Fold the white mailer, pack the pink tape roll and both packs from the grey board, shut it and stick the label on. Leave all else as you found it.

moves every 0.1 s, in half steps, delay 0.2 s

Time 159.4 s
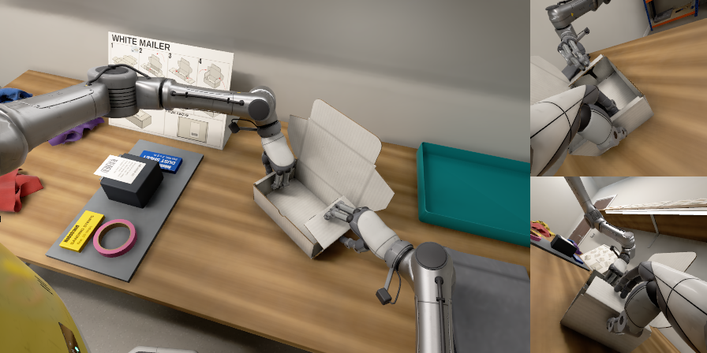C549 R549669357464579550455439565051t513517634i526586635m507582635r489544572e550635237 L512680402495600507442492581003t517458633i524438635m508439633r489453560e418611408

R493502505479500484500t500501500i500495500 Lt509465481m499517490
R494500506478502485500i500496500 Lt509465481
R494502506477500484500t501508499i499498500m500496500r500500499
R496506502474500481500t501509499i499500500r500500498e518454533 Lt509465481m504514493
R497510501474500481500t500507499i499498500m500495500r500500497
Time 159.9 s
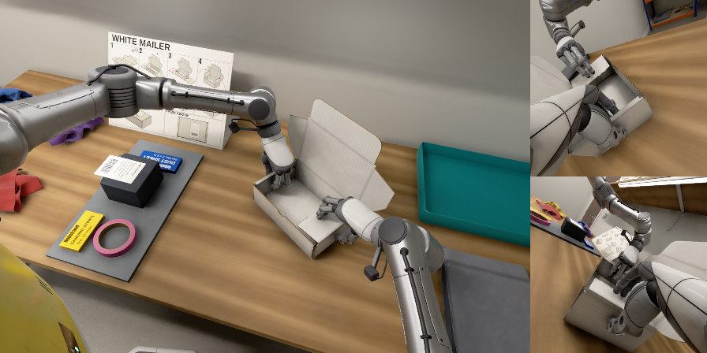C549 R546672360477592532447461575049t513518634i526581635m507585635r489544572e555625242 L512680402495600507442492581003t517458633i524438635m502440633r489453560e418611407

R498510499479500484500t500505499i500496499m500495499
R500508496485500489500t499504500i500497500m500495499 Lm500517491
R504508493t499504500m500496499
R504508493t499504500i500499500m500497500
R505506491503500502500t500505499i500498500m500497500
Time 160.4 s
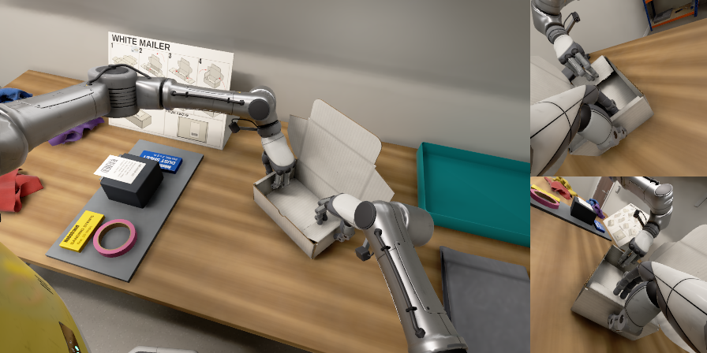C549 R547675360491599512443485581037t514525633i525577635m507579634r489544568e558616248 L512680402495600507442492581003t517458633i524438635m506439633r489453560e418611408

R507506492505494503500t500503499
R513506494503480502500t500502500
R513504498502474501500t499502500i500496500m500496500
R507500499500484500500t499502500
R501498498t500502500i500495499m499496499
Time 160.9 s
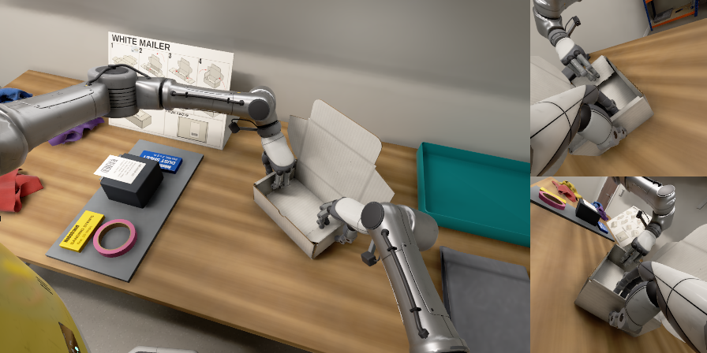C549 R548677358489598514438482576032t515530633i525578635m507578635r489544568e557618249 L512680402495600507442492581003t517458633i524437635m506439633r489453560e418611407

Rt500502500i499494499m499496499
Rt500502500m500496499r500500499
Rt499501499
Rt499501499
Rt499500500i500496499
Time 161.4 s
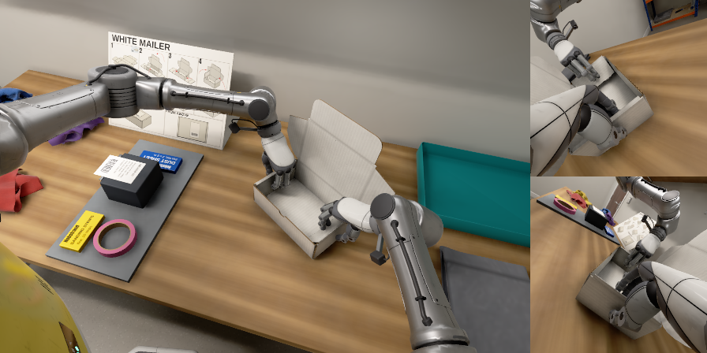C549 R549677359488598513433482572027t516533633i525576635m507576635r489544568e557618252 L512680402495600507442492581003t517458633i524437635m506439633r489453560e418611407

Rt499500500
Rt499500500
Rt499500500
Rt499500500
Rt499500500 Lt507466482i498517493m499518490
Rt499500500
Rt499500500
Rt499500500
Rt499501500
Rt499501500i500496499m500497499
Rt499501500
Rt499501500
Rt499501500
Rt499501500i499495500m500496500
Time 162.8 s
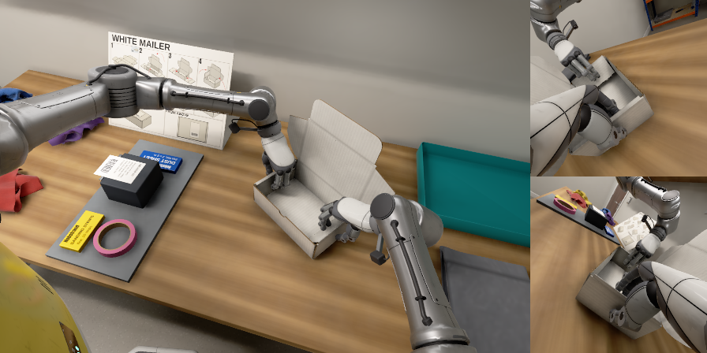C549 R549677359488598513433483572025t516534633i526575635m507575635r489544568e557618252 L512680402495600507442492581003t517458633i525438635m507439633r489453560e418611407

Rt499501500
hold
R502502497t500504500i499494499m499495499
R501508498498500496500t500505499i499493499m499494499
R498514499492500493500t500506498i499492498m500494498r500501499
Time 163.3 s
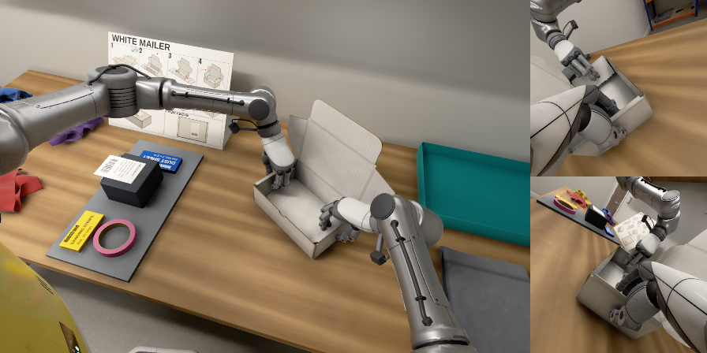C549 R549677359488598513433483572023t516534633i526574636m507573635r489544568e557618252 L512680402495600507442492581003t517458633i525438635m507439633r489453560e418611408

R498518499489500491500t500507498i499492498m500493498
R498522499486500488500t500508498
R498526499485500487500t500509498r500500501
R498528499485500489500t500509497i500493498m499495498
R497526498487500490500t500511497i500493499m500495499
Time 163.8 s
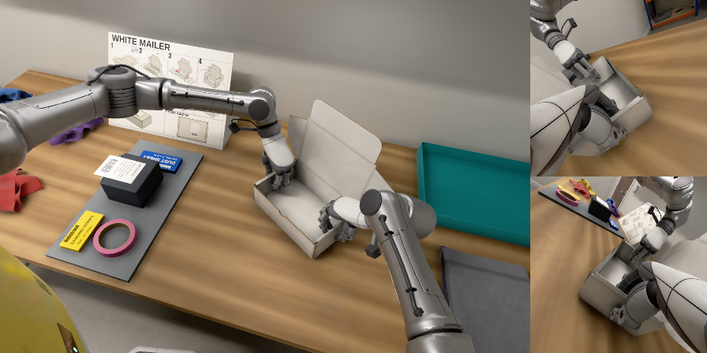C549 R549679359496600505432494573016t516537633i525570635m507569634r489545564e557616255 L512680402495600507442492581003t517458633i525438635m507439633r489453560e418611407

R497524498488500493500t500512497i499494499m500495499r500499503e496492523
R498520496492500498500t501513496i499494499m500495499
R498514496t501515495i499493498m500495498
R498508496500500504500t501516494i499493498m500495498
R498506496t501517494i499492498m499494498r500500503
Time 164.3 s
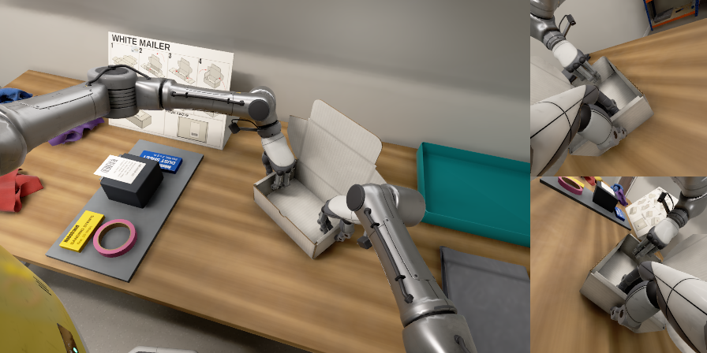C549 R549680359505600497432505573010t517538633i525565634m507564633r489545561e557612259 L512680402495600507442492581003t517458633i525438635m507439633r489453560e418611407

Rt501519494
Rt502520493i499491497m499493497
Rt502522492i499490497m500492497r500500502
Rt502523491i498489496m500491496
Rt502524490i498489496m500491496
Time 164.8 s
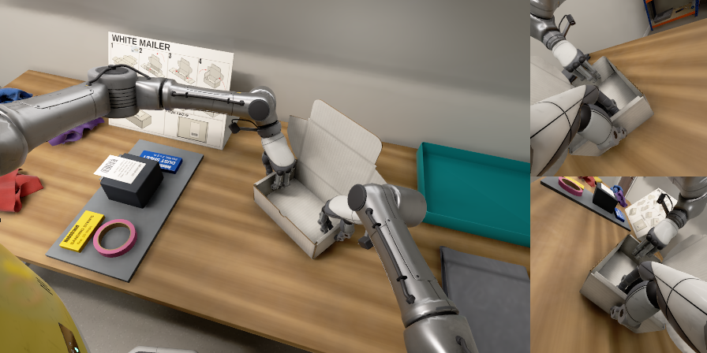C549 R549680359504600498431504573009t517539633i525564635m506563633r489546562e558612258 L512680402495600507442492581003t517458633i525438635m507439633r489453560e418611407

Rt502525490i498489496r500499501
Rt502526489i498488496m499490496 Lt505472487i498513495m499515492
R498506496501502503500t503527488i498488495 Lt502489496i499505498m499506497
Rt503528487i498487495m499490495r500500501 Lt500500499i500499500m499500500
Rt503529487m500489495 Lt500501500m499499500
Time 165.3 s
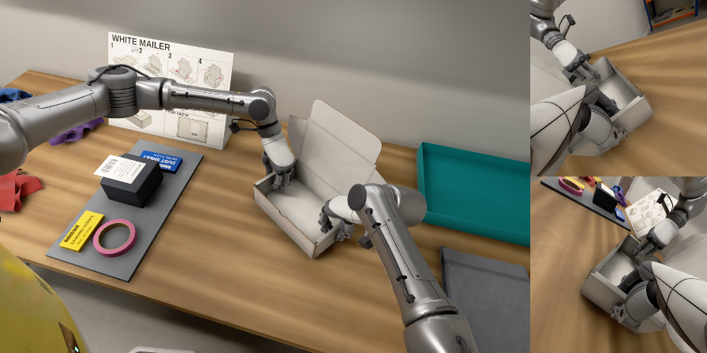C549 R549680359504600498431504573008t517539633i524563635m506562633r489546562e558612258 L512680402495600507442492581004t517458633i526438635m508439633r489453560e418611407

Rt503530486m500489494r500499500
Rt503530486i499486494m500488494r500499500 Li500499500m500500499
Rt503531485 Lt500502500i500498500m500498500
Rt503532485i498485494 Lt499508500i500494500m500493501r500501502
Rt503533484m499488494r500500499 Lt498509501i500493500m500491502r500503508
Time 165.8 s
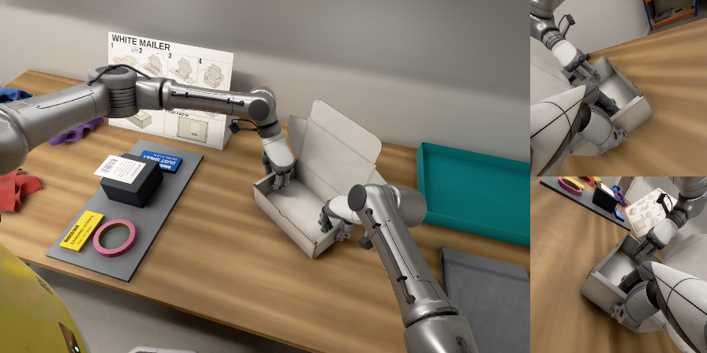C549 R549680359504600498432504573007t517539633i525563634m507562633r489547561e558612258 L512680402495600507442492581008t517460633i526435635m507436633r489453560e418611408

Rt504534483m498487493 Li500496500m500494501r500502507
R497506498t504534482i497484493 L499498497r500502511
Rt504534483 L499466497t499505500i500497500m500496500r500501510
Rt504534483 L499428497t499507500i500493500m500493500r500500511e500462512
Rt503533483 L500418491498494499500t498510500i500491500m500491500r500500502e494456515
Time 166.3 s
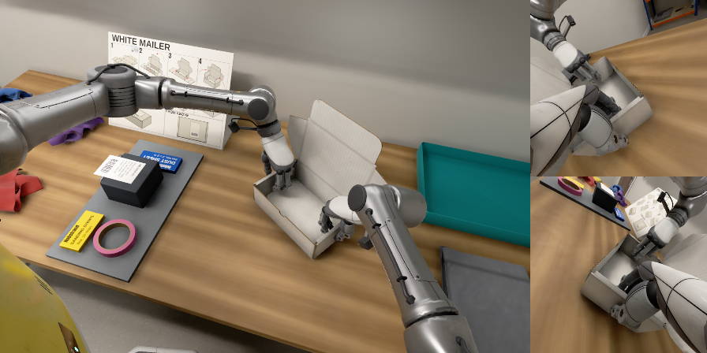C549 R550680359503600498432504573006t517540633i526562634m505562633r489548560e558612258 L512679402495600507442491581025t515469634i526428635m507428635r489457569e417611408

Rt503534483 L500432484498488496500t498511500i500490500m500490500r500500498
Rt503533483 L500458475498480492500t498511500i500489500m500489500r500500496
Rt503533483 L503480467497474489500t498510500i500490500m500490500
Rt503533483 L501494462495470488500
Rt503533483 L500500459496468486500
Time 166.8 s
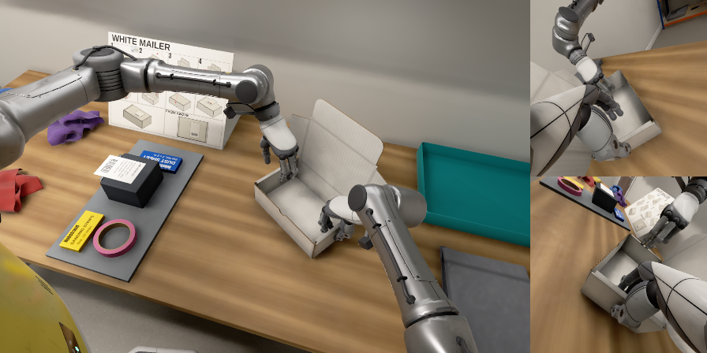C549 R549680359503600498432504573006t517540632i526563634m505561633r489548560e558612258 L512663398499600506432495574056t513485634i526413635m507412635r489457572e412603411

Rt503533483 L501502457496468486500
Rt503533483 L502502455496468486500
Rt503533483 L502502455496468486500
Rt503533483 L502504455496468486500
Rt503533483 L502504455496468486500
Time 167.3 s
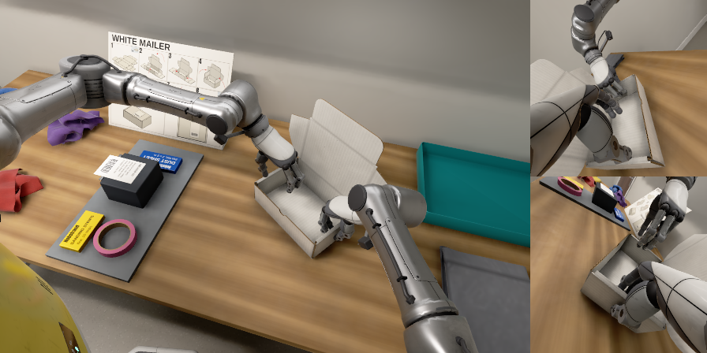C549 R549680359503600498432504573005t517540632i526563634m505561633r489548560e558612258 L513663387509600504414506550065t512489634i526409635m507408635r489457571e402608411

Rt503533483 L502504455497468485500
Rt503533483 L504502456497468485500
Rt503533483 L503504458496468486500
Rt503533483 L503504458498468487500
Rt503533483 L502504455498468487500
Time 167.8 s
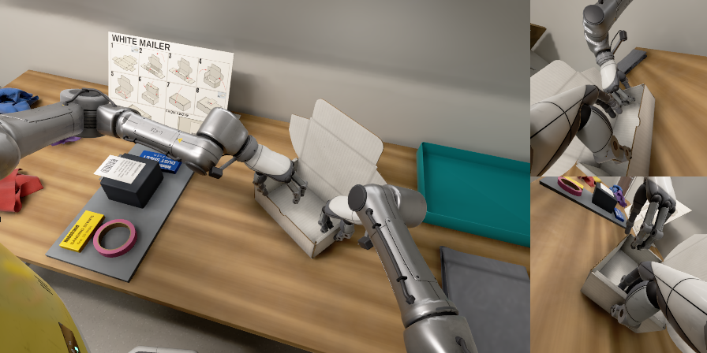C549 R549680359503600498432504573005t517540632i526563634m505561633r489548560e558612258 L515663375521598504404519521065t512489634i526409635m507408635r489457571e397625405

Rt503533483 L502504455498466487500
Rt503533483 L504504456498466487500
Rt502533483 L503504458499468486500
Rt502533483 L502504455498468487500
Rt502533483i496483492 L504504456498466487500e524560422
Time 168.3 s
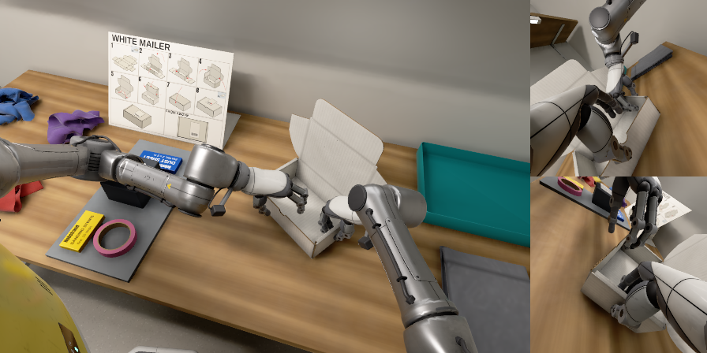C549 R549680359503600498432504573005t517540632i526563634m505561633r489548560e557612258 L516664364531595509406531490065t512489634i526409635m507408635r489457571e398648389

Rt502533483 L509506457500468488500
Rt502533484i497483493 L520510454500474491500
Rt502533484 L536512454499480495500
Rt502533484 L553516452499488497500
Rt502532484 L562518459
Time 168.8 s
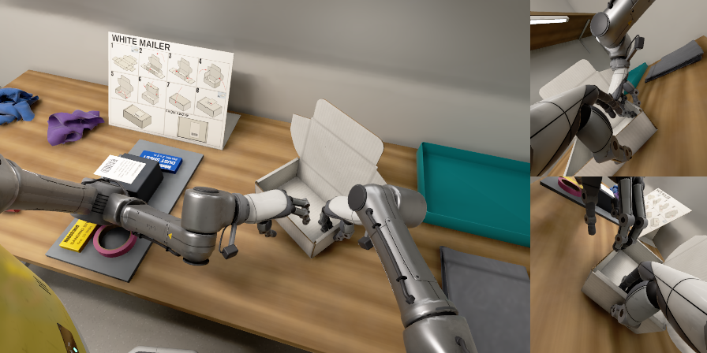C549 R549680359503600498432504573005t517541632i524563634m505561633r489547560e557612258 L520665352538591516416541465065t512489634i526409635m507408635r489457571e404663368

Rt502532484i498482492 L546512471e544500479
Rt501532484 L523506483e525496493
Rt501532484 Le510498499
Rt501532484 L500500500
Rt501532484
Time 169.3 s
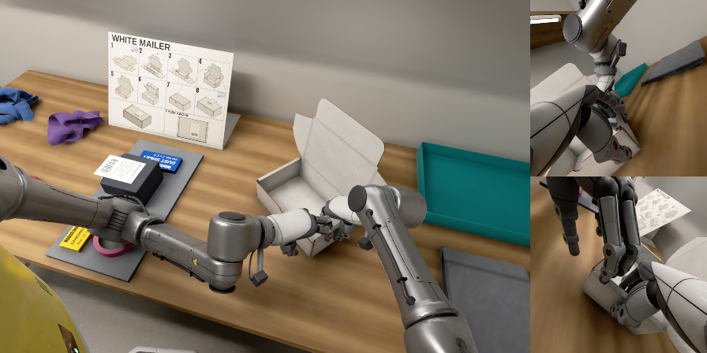C549 R549680359503600498432504573005t517541632i525563635m505561633r489547560e557612258 L532668344537591518418541461065t512489634i526409635m507408635r489457571e417666358

Rt501532484
Rt501532484 L498498499
Rt501532484
Rt501532484 L496502502498502499500
Rt500532484 L490510510498510499500
Rt500531484 L487516511500514500500
Rt500531484 L492520507
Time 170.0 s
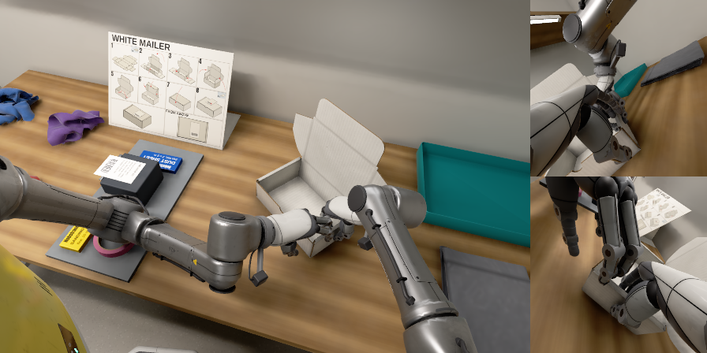C549 R549680358503600498432504573005t517541632i525563634m505561633r489547560e557612258 L532668345538591517417541462065t512489634i526409635m507408635r489457571e416666358

R498504499499500502500t500532484 L496524502
R498504499497500501500t500532484 L499528502500500500500
R498504499497500498500t500531484 L498538503
R497504501495500497500t500531484 L499544506m499503503e490502501
R496504502493500496500t499530485 L499546506m499506504
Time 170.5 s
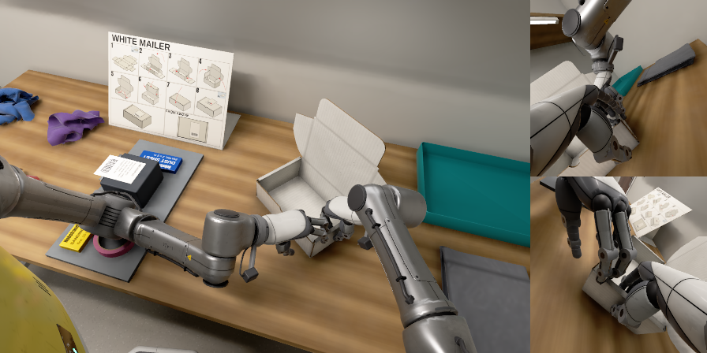C549 R549680358503600497432505573004t517541632i525562634m505560633r489547560e557612259 L530672346541590515416544468066t512489634i526409635m507406633r489457571e411666361

R496502502491500492500t499530485 L502550508m499508505
R496502502491500492500t499530485 L503550506m499510505
R495502504491500492500t499530485 L502550508m499512506
R495500504489500491500t499530485m501487493 Lm499513506
R495500504489500491500t499530485 Lm499514506
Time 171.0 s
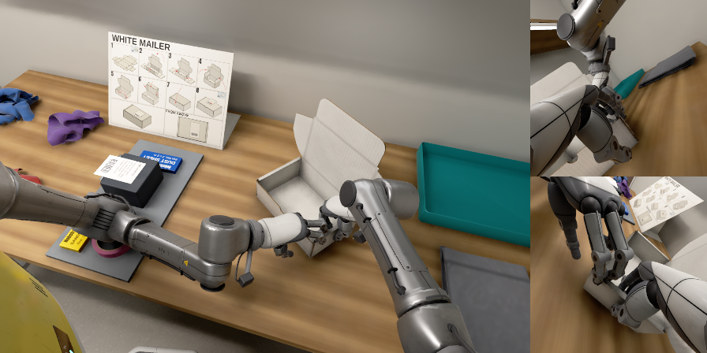C549 R549680358510599490433514573004t517542632i525563634m505561633r489547560e557610263 L529674346545587517418548469069t512490634i526409635m507401632r489457571e407667360

R495500504489498491500t499530486m500487493 Lm499515506
R496500502489498491500t499530485m498487493 Lm499515506
R496500502491500492500t499530485 Lm499516506
R496500502491500492500t499531485 Lm499516505
R496500502492500493500t499531485 Lm499516504
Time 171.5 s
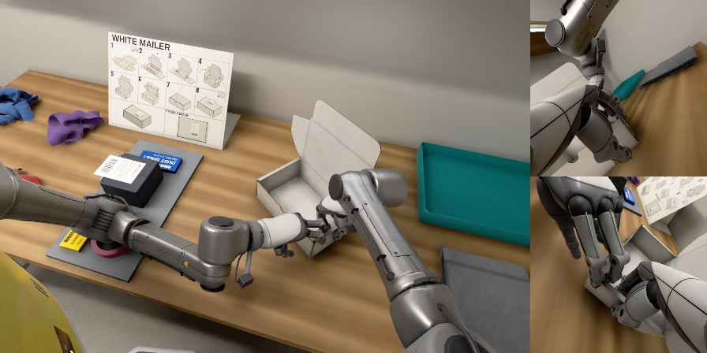C549 R549680358518597481434526571005t517541632i525563635m508562634r489547560e556608268 L529673346546587518419550469067t512490634i526409635m507404634r489457571e407668360

Rt499531485 Lm499516504
R497500501497498498500t499531485 Lm500517504
Rt499531485 Lm500517503
Rt499531485 Lm500517503
R500500500502500504500t498526489i498485494m499490495 L503544506m499518502
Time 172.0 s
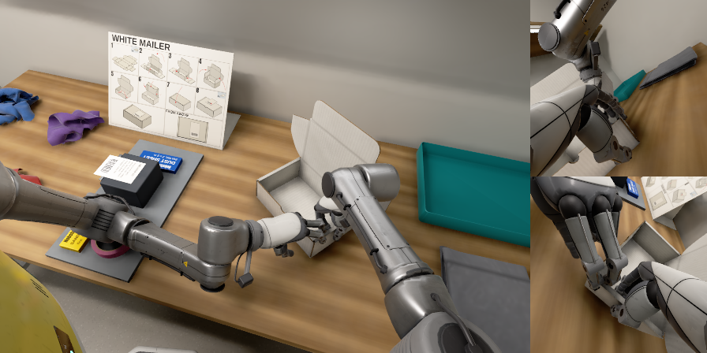C549 R549680359522595477436532570006t517541632i525563635m508562634r489547560e555607270 L529673346547587518419550469066t512490634i526409635m506406636r489457571e407668360

R501498498510500510500t496518493i498489496m499493497r500500499 L505524503
R501496498516500516500t494509497i499493498m499497499 L508504502
R502498497519498520500t495506498i499495498m499499499 L508490502m500519500
R502498497518498517500t495503499i500496498m500501500 L503482499m501515498e528482516
R500498496514500512500t496502500i500497499r500500501 L499474497m501511497
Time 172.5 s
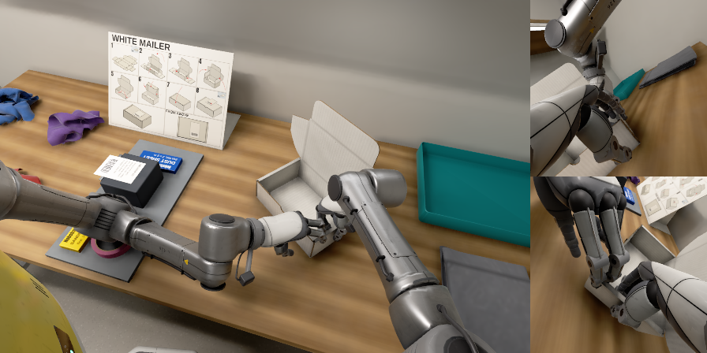C549 R549680359515597484434522572006t517541633i525563635m507562634r489547560e556609266 L530672346544588517418547468064t512490634i526409635m506409638r489457571e409667360

R498498496509500508500t497501500i500498500m500502501 L497474498m500502497
Rt499502500m500500501r500499502 Lm500488499
Rt499502500r500499502 L497496498m500486500
Rt499502499r500499503 Lm500489500
Rt500502499r500499503
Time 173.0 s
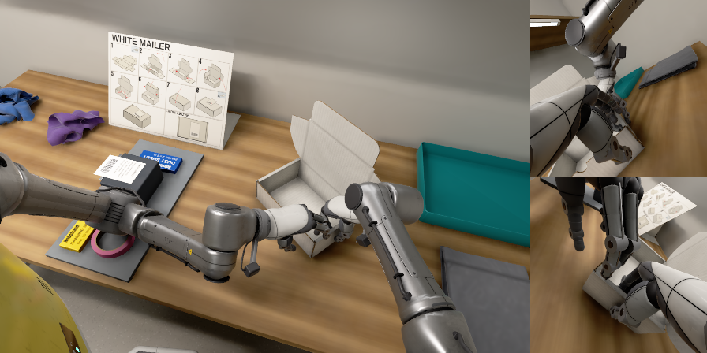C549 R549680358505600494432508573008t517539634i525563635m507563634r489546561e557612260 L530667346539591515415542467059t512490634i526409635m506419636r489457571e414665363

Rt500502499r500499503
Rt500502500
R496502500t500502500i500499500r500499503 L496500500
Rt500502500 L495500501
hold
hold
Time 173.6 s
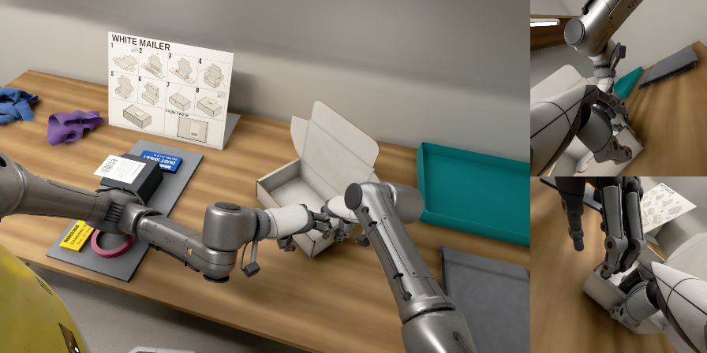C549 R549680359506600495432508573009t517538634i525563635m507563634r489545564e557612260 L530667346539591515415542467065t512490634i526409635m506408636r489457571e414665363

Rr500500502 L498500499
hold
Rt500500499i500501500m500502501
Rt499496500i500505500m500505501r500499505
Rt499493500i500507500m500507500
Ri500506500m500506500r500500505
Rr500500506
R499502497r500501506 L496498502t500498500i500501500m500502500
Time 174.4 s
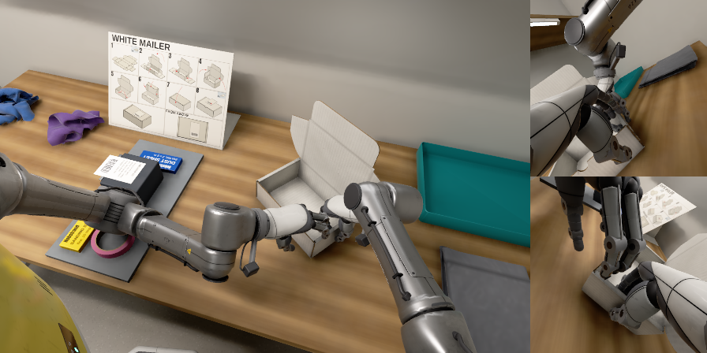C549 R549680359506600495432508573017t516534634i525567635m507567635r489543566e557612260 L530667346539591515415542467065t512490634i526409635m506408636r489457571e414665363

R499474497r501500505 L484480516499504502500t501495500i500505500m500505500
R497442498r500501505 L470462533500508504500t501492500i500508500m500508500
R498424499499504502500e515456497 L452466551501512505500t502490500i500510500m500510500
R499430495499506502500t500498500i500502500m500502500r500500499 L439480567501514507500t502489500i500511500m500511500
R501444489502510501500t499495500i500505500m500505500 L432490574500516509500t502491500i500505500m500506500e424452581
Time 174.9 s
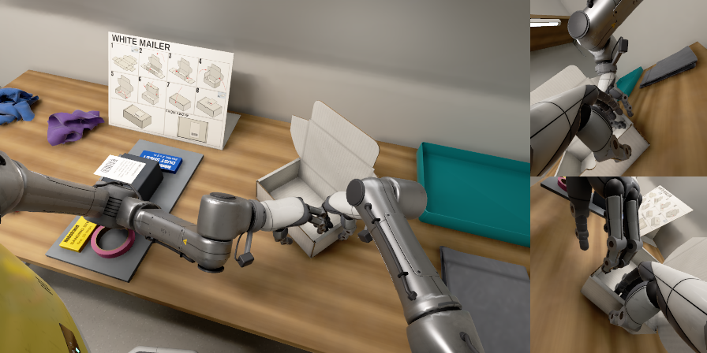C549 R549674359506600495432508573024t515531634i525570635m507571635r489543572e558609259 L527663350538592514414540470055t513485634i526414635m506413636r489457571e411663367

R504460484502516501500t499492500i500508500m500507500 L433494577500516509500t500497500i500505500m500505500e419440581
R508474477502522501500t499494500 L434494575500516509500t500497500i500504500m500503500
R511484472504524500500m500503500 L432494574501516510500t500494498i499505499m500505498r500500499
R512490470504526500500 L428494570500516512500t500500499i500501500m500501500r500499500
R512492470503528502500 L424494565499516511500t500500501r500500501
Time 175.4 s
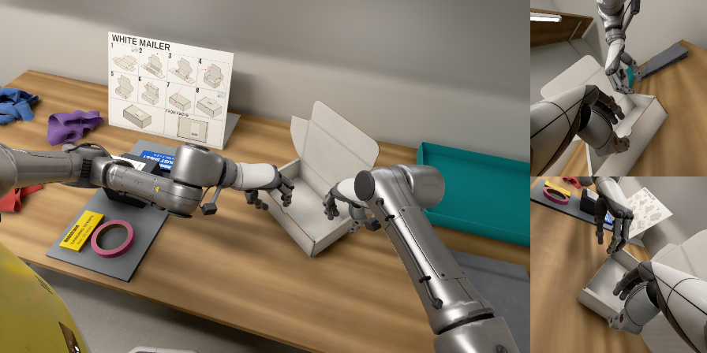C549 R551660355504600495442506581038t514524634i525578635m507577635r489543571e563601252 L509660370532594509407533483033t515474634i526425636m506425636r489457571e390649388

R510492471506528501500 L421496561500516509500t500502501r500500501
R511494469504528500500 L419496557500516509500
R512492470504528500500 L417496556501516510500
R512492470504528500500 L417496556501516510500
R512492470504528500500 L416494554499516511500
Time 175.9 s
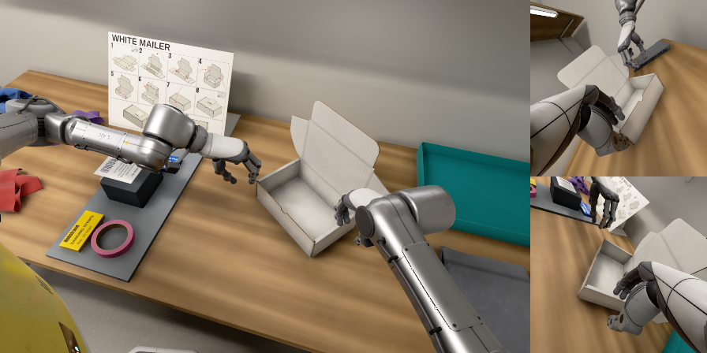C549 R554658348503600499465502594040t514523634i525579635m507578635r489543571e564601238 L488659387525597505403525498030t515472634i526426635m506426636r489456572e365626400

R512494470503526502500 L416496551499516511500
R511494469503526502500 L413496540500516512500
R511492469504528500500 L408498524500516512500
R512492470504528500500 L404498507499518511500
R512492470504528500500 L402500495499518511500
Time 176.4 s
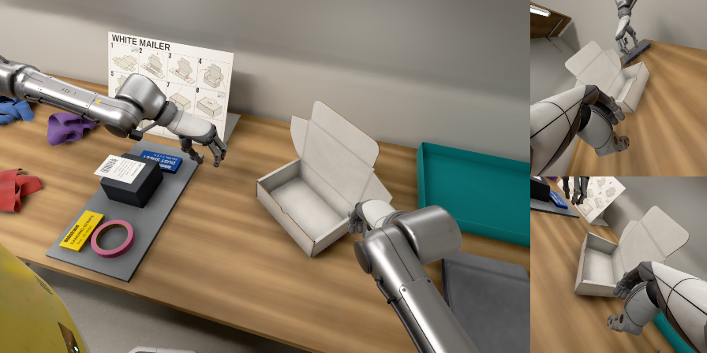C549 R557656340502600502490498600040t514523634i525579635m507578635r489543571e564604226 L465658401516599502402516513030t515473634i526426635m506426636r489456572e346593403

R512494470504528500500 L402500490500516512500
R511494469504528500500 L400500489500516512500
R512492470504528500500 L400502486500518512500
R512492470504526500500 L400502486500518512500
R511494472503526499500 L406500488498516512500
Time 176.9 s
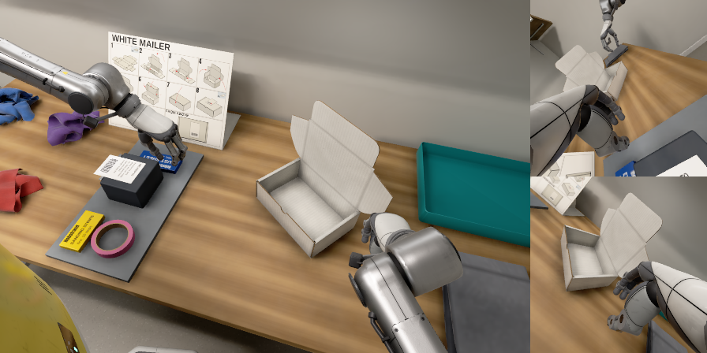C549 R561654333502600506518494598040t514523634i525579635m507578635r489543571e562607216 L438658401508600501404508528030t515473634i526426635m506426636r489456572e336564396

R509496475503524499500 L415500488499514511500
R505496482502516501500 L440500491498512508500
R503496490500508500500 L469500494
L486500497
R499500497
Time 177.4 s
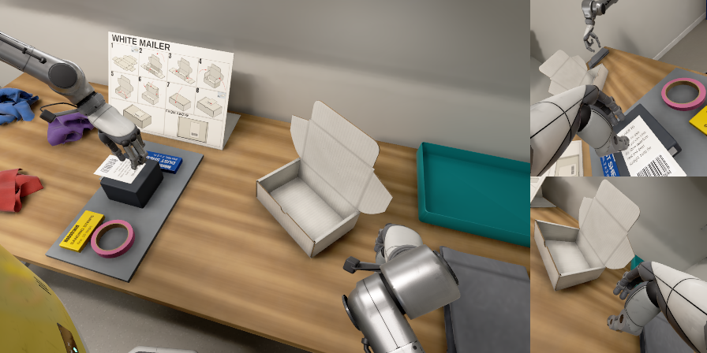C549 R564653326503600508539491592040t514523634i525579635m507578635r489543571e560610210 L415658398501600501409500541030t515473634i526426635m506426636r489456572e334547388

hold
hold
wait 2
R501498498
hold
L499498497
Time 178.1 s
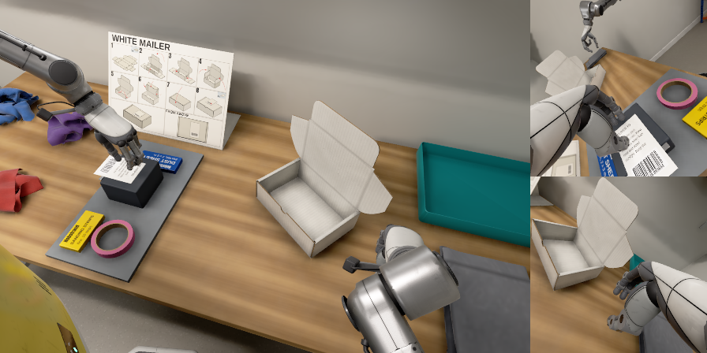C549 R564653326504600508540491591040t514523634i525579635m507578635r489543571e560610210 L413658398500600500409500541030t515473634i526426635m506426636r489456572e334547387

R500498496
hold
R499498497
B500497501
B499488506
B498475513
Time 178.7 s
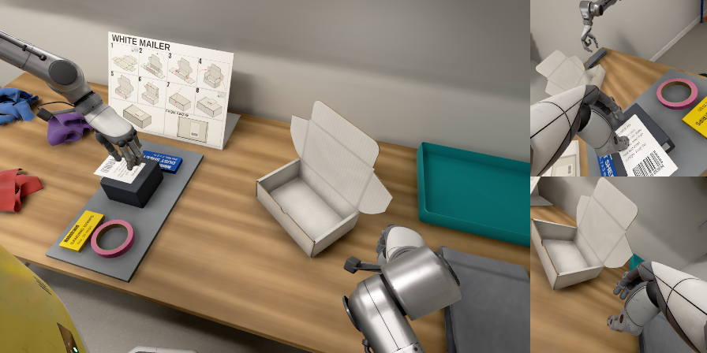C549 R564652326504600508540491591040t514523634i525579635m507578635r489543571e560610210 L413658398500600500409500541030t515473634i526426635m506426636r489456572e334547387

B498463520
B497452526
B497444530
B497440532
B497440533
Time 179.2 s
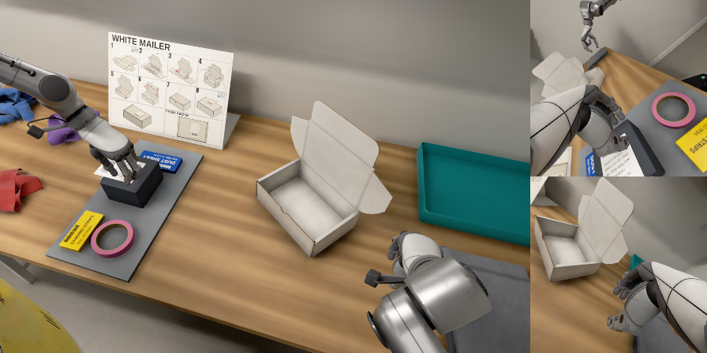C549 R571652321503600508534491594040t514523634i525579635m507578635r489543571e572610206 L415658383500600500406500535030t515473634i526426635m506426636r489456572e336547370

B497443532
B497448528
B497457523
B498469517
B499483510
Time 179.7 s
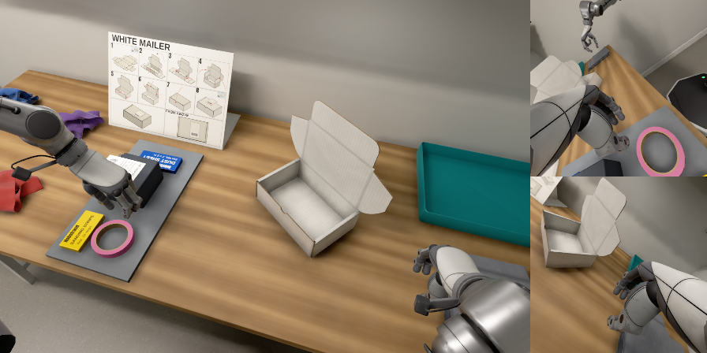C549 R583652315502600508522491597040t514523634i525579635m507578635r489543571e598610201 L421658358500600500403500524030t515473634i526426635m506426636r489456572e344547336

hold
hold
hold
hold
hold
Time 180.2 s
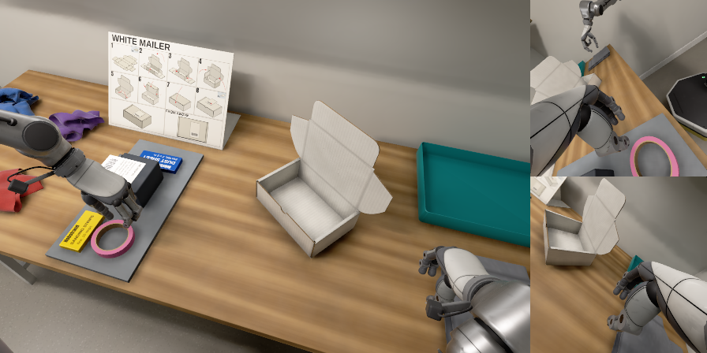C549 R585652315502600508520491598040t514523634i525579635m507578635r489543571e605610201 L422658354500600500402500521030t515473634i526426635m506426636r489456572e347547327

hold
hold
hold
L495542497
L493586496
